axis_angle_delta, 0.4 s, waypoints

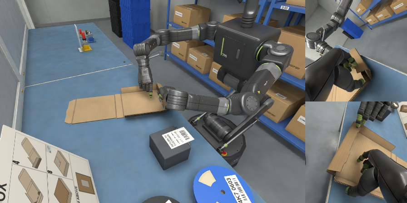R 582 -91 824, -16 -12 -98, 34 92 -17, 53, tips 15 2 124, 15 96 124, 6 44 74, -10 41 66, -22 39 60. L 579 83 854, 2 -40 -92, 48 81 -34, 25, tips 15 -20 124, 15 -76 125, 6 -43 74, -10 -41 65, -22 -40 58. Base. Camera 949 631 1386, -37 -69 -62, -89 46 2

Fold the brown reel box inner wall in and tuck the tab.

right position: 0.3 1.2 -0.6; rotation: -0.85 0.48 0.21 0.9; gripper: 5.5; thumb: 0.0 0.1 0.0; index: -0.1 0.3 0.0; middle: 0.0 0.0 0.0; ring: 0.0 0.0 0.0; little: 0.0 0.0 0.0
left position: -0.3 -1.8 -0.8; rotation: -0.81 0.59 -0.06 4.9; gripper: 4.9; thumb: 0.1 1.6 -0.1; index: 0.0 -1.4 0.0; middle: 0.0 0.0 -0.1; ring: 0.0 0.0 0.0; little: 0.1 0.1 0.1
base: 0.0 0.0 0.0
